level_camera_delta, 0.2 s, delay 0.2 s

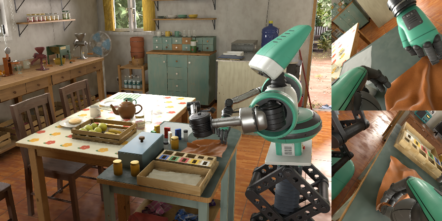R 331 772 1892, 0 100 1, -44 0 -90, 1, tips 16 50 123, 24 66 125, 5 66 125, -10 43 56, -22 42 51. L 170 706 1843, 1 100 0, -19 0 -98, 52, tips 15 -14 125, 24 -80 126, 6 -81 125, -10 -40 66, -22 -39 59. Base. Camera 1594, -1 29 96, 100 2 0

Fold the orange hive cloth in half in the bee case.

R504501500500501500499t501518491i498489497m500490496r500500500l500500500 L502503507500500500498t500499500i500501500m500501500r500500500l500500500 B500500500
